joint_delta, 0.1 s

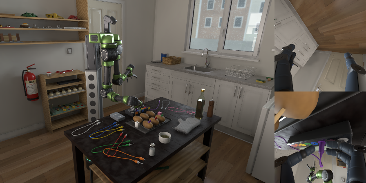R joints 42 -14 111 62 -99 140, 342 -249 807, -10 64 -76, -93 -34 -16, 25, tips 0 -21 129, 12 21 128, -12 20 131. L joints 62 -1 117 -30 -104 -46, 252 656 871, 29 58 -76, -89 -12 -44, 126, tips 0 75 145, 12 -74 147, -12 -74 147. Torso joints 588. Base. Camera 357 -1880 1549, -1 95 -32, 100 2 2

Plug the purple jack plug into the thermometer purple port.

R519513511506473514516t500495500i500519504m500505500 B500500500
